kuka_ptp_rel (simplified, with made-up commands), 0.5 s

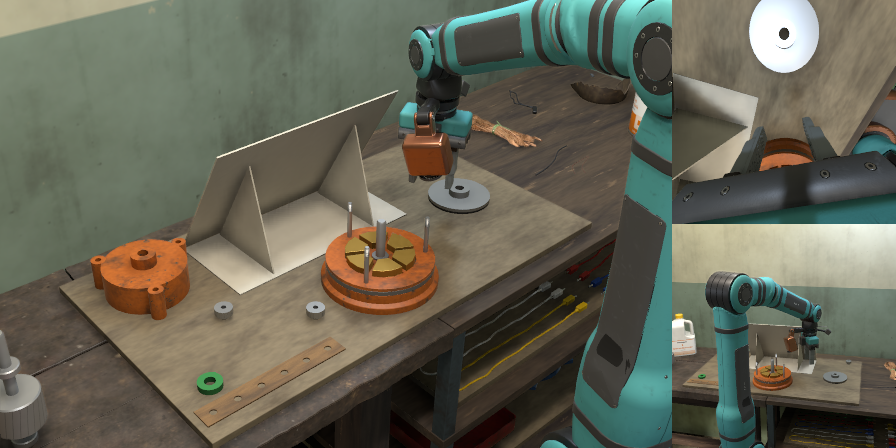R joints 18 -5 119 1 65 -139, 551 -162 116, 0 1 -100, -87 -50 -1, 51. Camera -311 791 841, 64 -55 -54, -65 -76 0

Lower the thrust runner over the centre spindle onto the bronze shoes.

PTP_REL {A1 7.16, A2 6.76, A3 -4.16, A4 0.06, A5 -2.62, A6 -7.19}
